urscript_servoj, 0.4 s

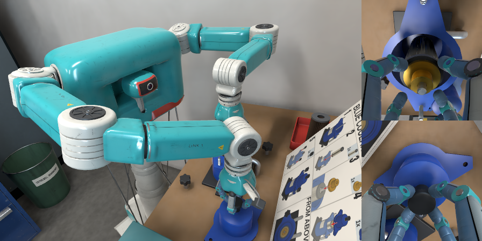R joints 89 20 -88 64 95 -75 -136, 522 -35 99, 0 0 -100, -96 -29 0, 27, tips 0 -21 122, 20 0 122, 0 20 122, -20 0 122. L joints 82 42 -72 109 -91 89 146, 402 103 170, 0 0 -100, 46 89 0, 59, tips 0 35 123, 31 0 122, 0 -37 123, -31 0 122. Torso joints 425. Base. Camera 713 -342 596, -64 54 -54, 69 71 -12
servoj([1.5574, 0.3479, -1.5422, 1.1204, 1.6656, -1.3155, -2.3785]) # right
rq_move(200) # right
set_thumb([0.000, -0.021, 0.122]) # right
set_index([0.020, 0.000, 0.122]) # right
set_middle([0.000, 0.020, 0.122]) # right
set_ring([-0.020, 0.000, 0.122]) # right
servoj([1.4372, 0.7292, -1.2613, 1.9084, -1.5968, 1.5470, 2.5538]) # left
rq_move(136) # left
set_thumb([0.000, 0.035, 0.123]) # left
set_index([0.031, 0.000, 0.122]) # left
set_middle([0.000, -0.037, 0.123]) # left
set_ring([-0.031, 0.000, 0.122]) # left
set_torso([0.425])
set_base([0.000, 0.000, 0.0000])

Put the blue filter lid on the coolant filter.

servoj([1.5581, 0.3485, -1.5417, 1.1218, 1.6660, -1.3160, -2.3784]) # right
rq_move(231) # right
set_thumb([0.000, -0.005, 0.114]) # right
set_index([-0.002, 0.000, 0.110]) # right
set_middle([0.000, 0.000, 0.111]) # right
set_ring([0.001, 0.000, 0.111]) # right
servoj([1.4636, 0.7395, -1.2390, 1.9117, -1.5616, 1.5696, 2.5545]) # left
rq_move(149) # left
set_thumb([0.000, 0.033, 0.123]) # left
set_index([0.033, 0.000, 0.123]) # left
set_middle([0.000, -0.033, 0.124]) # left
set_ring([-0.032, 0.000, 0.123]) # left
set_base([0.000, 0.000, 0.0001])
